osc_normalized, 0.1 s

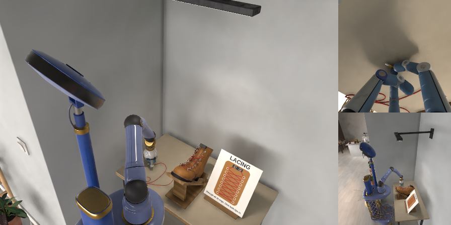R 470 280 806, 0 -1 -100, 40 -91 1, 13, tips 0 27 100, 7 2 134, -8 2 134. Base. Camera -517 -618 2174, 65 50 -57, 62 -79 2

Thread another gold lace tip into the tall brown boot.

[-0.004, -0.001, 0.029, 0.000, 0.000, 0.000, 1.00, 0.000, 0.000, 0.000, 0.000, 0.000, 0.000, 0.000, 0.000, 0.000, 0.000, 0.000, 0.000]
